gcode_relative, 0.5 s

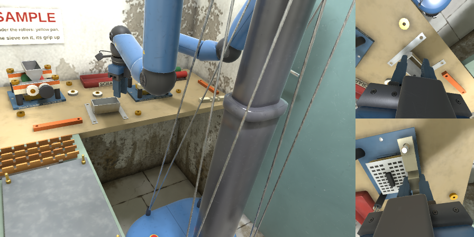R 465 5 78, 0 0 -100, -100 -1 0, 21. L 370 208 103, 0 0 -100, -57 82 0, 34. Base. Camera -526 539 572, 70 -49 -51, -51 -85 12

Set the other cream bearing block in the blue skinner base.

T1 G91 G1 X-0.4 Y-0.2 Z7.3 A0.0 B0.0 C0.0 S32.2
